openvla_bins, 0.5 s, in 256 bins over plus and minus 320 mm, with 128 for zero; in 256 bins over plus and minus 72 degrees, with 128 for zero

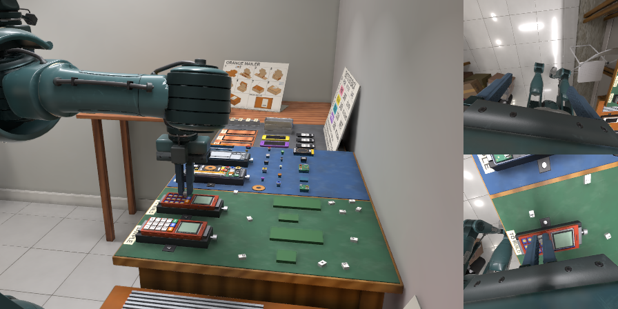R -105 77 906, 0 94 35, 99 5 -14, 9. L -560 -211 1042, 0 94 34, 88 16 -44, 110. Base. Camera 428, 0 -94 -34

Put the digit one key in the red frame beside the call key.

128 128 128 128 128 128 32 128 128 128 128 128 128 255 128 128 128
